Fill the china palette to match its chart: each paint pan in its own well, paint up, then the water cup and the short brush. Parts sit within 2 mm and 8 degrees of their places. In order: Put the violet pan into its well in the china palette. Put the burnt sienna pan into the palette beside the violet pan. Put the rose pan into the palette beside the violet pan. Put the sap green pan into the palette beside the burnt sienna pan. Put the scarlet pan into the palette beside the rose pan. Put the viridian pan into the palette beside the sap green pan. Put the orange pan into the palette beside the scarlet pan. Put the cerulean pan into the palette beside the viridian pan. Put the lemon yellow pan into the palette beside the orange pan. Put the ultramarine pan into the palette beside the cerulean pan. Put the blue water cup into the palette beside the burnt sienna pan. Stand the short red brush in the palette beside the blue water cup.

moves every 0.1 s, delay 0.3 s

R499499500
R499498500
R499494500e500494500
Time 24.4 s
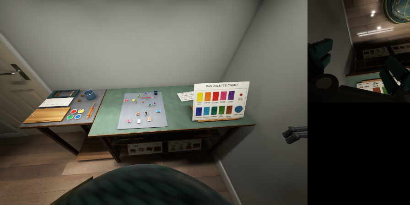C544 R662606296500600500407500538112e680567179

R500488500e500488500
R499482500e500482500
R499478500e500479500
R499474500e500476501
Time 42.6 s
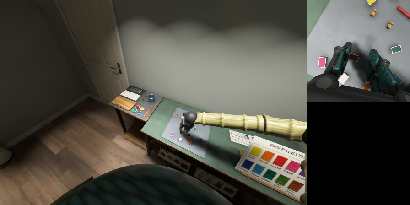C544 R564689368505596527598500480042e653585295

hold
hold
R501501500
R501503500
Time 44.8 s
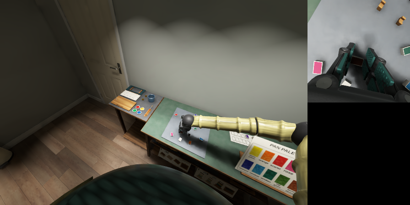C544 R564696368505596527598500479029e652588296

R516472498500498500500
R531473496500496500500e522479474
R543478494500493500500e527483464
R551485494500489500500
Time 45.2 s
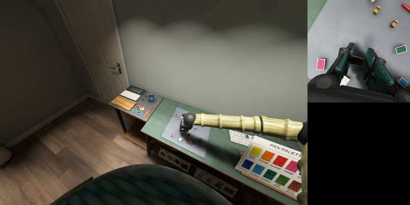C544 R567688368505596528598500481029e656582292

R553490494499486500500
R553494494500483500500
R553497493500482500500
R554498493500481500500e519494458
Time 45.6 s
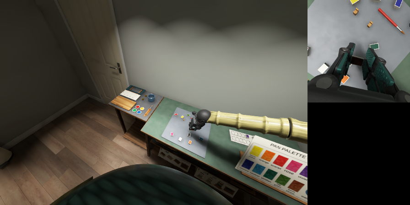C544 R588680365501596528600500496029e667574276

R553499493500480500500e516497461
R553499493500480499500e513498465
R553500493500480499500
R553500492500480499500
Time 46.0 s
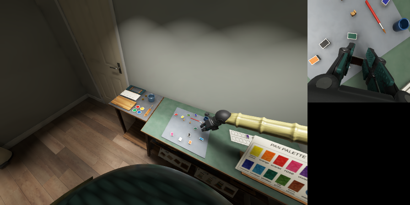C544 R611679362492596527597501525029e676570257

R554500491500479500500
R553499490500479500500
R553500490500479499500
R552500489500479499500
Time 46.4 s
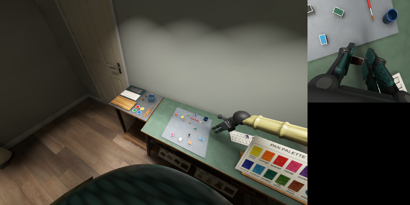C544 R634679358485596523585501552029e680570244

R552499488500480499500e504509482
R552499486500480499500
R552501485500480499500
R552503486500482500500
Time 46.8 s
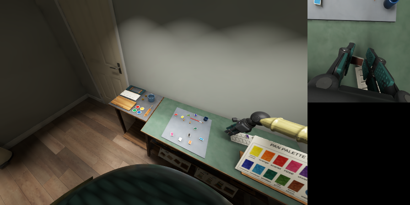C544 R657679353479596517565501576029e682573235

R551505485500485500500
R545510487501489499500
R537516489500491499500
R526521492500494499500
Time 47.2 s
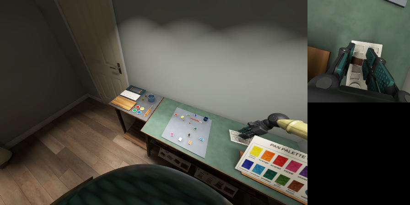C544 R680680347474596511543501590029e682576231

R515522496500497499500
R506517498
R501510499
R499504500
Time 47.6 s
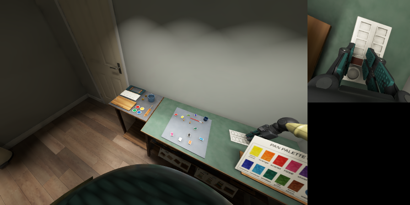C544 R692689343473596509534501594029e682580233

hold
hold
R498500500
R498502500
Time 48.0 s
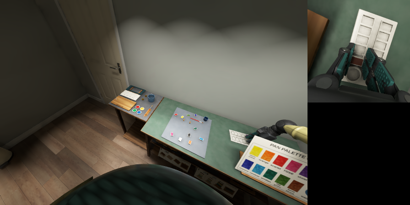C544 R693692343474596509534501594029e682581234

R499503500
R499504501
R499504501
R499504500
R499503500
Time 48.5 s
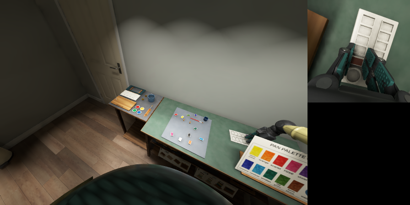C544 R693693343474596509534501594029e682582234

R499503500
hold
R500502500
R500501500
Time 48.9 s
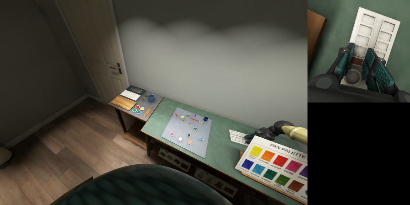C544 R693695343474596509534501594029e682583235

hold
hold
R500500500500500500513
hold
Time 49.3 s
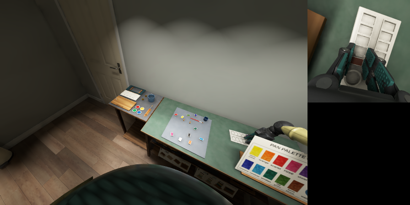C544 R693695343474596509535501594029e682583235

hold
hold
R498496500
R499491500
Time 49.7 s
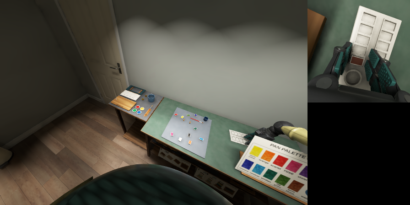C544 R693696343474596509535501594042e681583235

R496483500
R489475502
R477472505500499500500
R463476508
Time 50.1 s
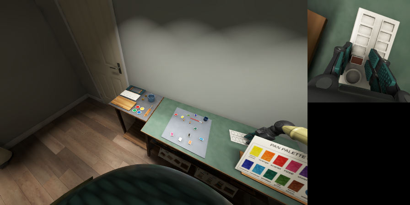C544 R692692343474596509535501594042e682581234

R453483510500498500500
R448489510
R446493510500498500500e499497508
R447497510500497500500e497500511
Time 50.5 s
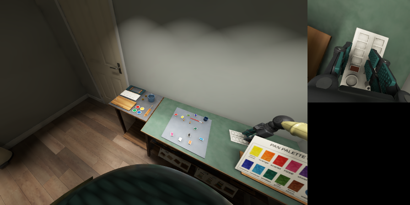C544 R678682346474596509533500594042e682576233

R447499511500497501500
R446499511500497501500
R447500509499496500500
R447499508500496500500
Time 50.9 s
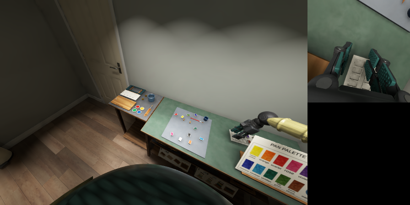C544 R652681351474596508529500596042e681575237

R446500507500497501500
R446500506500497501500
R445500506500496500500
R447499505500497500500e492502524
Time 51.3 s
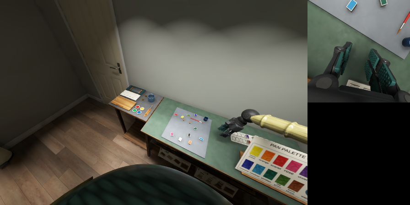C544 R632681354473596506525500597042e679574247

R446499505500497501500
R446500504500497501500
R446499504500496500500
R446500504500497500500
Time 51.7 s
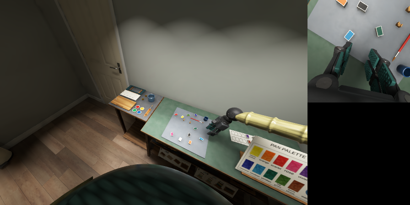C544 R609680357473596505520500598042e676573258

R446500503500497500500
R446500502500497501500e482504533
R446500503500496501500e481503533
R446501503500497500500e479504535
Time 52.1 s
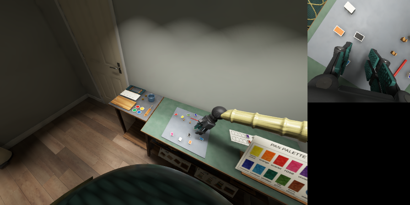C544 R583680359473596504514500599042e669572272

R446503503500497500500
R446504502
R449507502500498500500
R454510502
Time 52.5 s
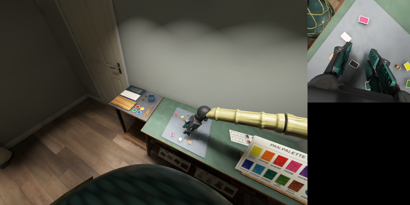C544 R562682360473596502510501599042e660574287

R462513502
R473515501
R484515500
R494512500
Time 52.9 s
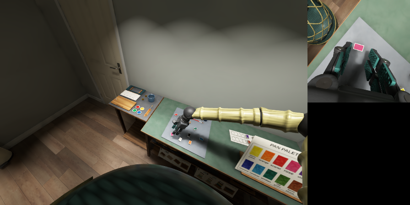C544 R543686361473596501508501600042e648577301

R499507500
hold
hold
hold
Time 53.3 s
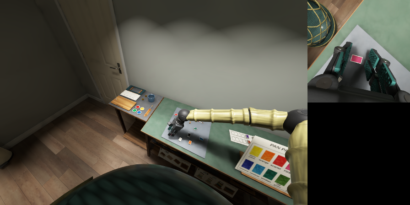C544 R538691361473596502508501600042e645580304

R500501501
R500503501
R499505500e502507498
R499506500e502508498
R500507500e501506499
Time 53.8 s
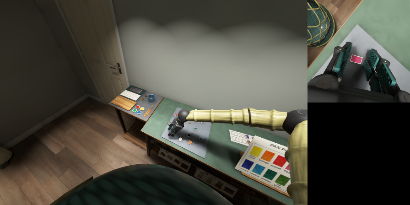C544 R539692361473596502508501600042e645581305

R500507500e499502501
R500506500
R500504500
hold
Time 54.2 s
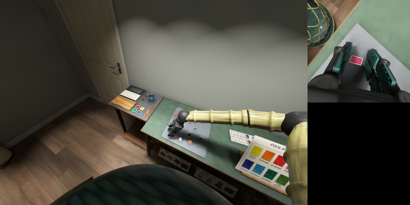C544 R538694361473596502508501600042e645583304

hold
R499500500
hold
hold
hold
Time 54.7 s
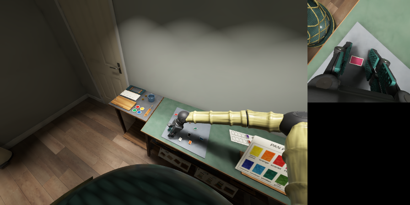C544 R539695361473596502508501600042e644584305

R500499500500500500482
hold
R500500500
hold
hold
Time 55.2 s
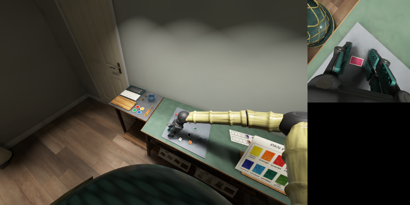C544 R538695361473596502508501600034e644583305

R500500500500500500494
R500497500
R499491500
R504482500
R513473499
R526471499
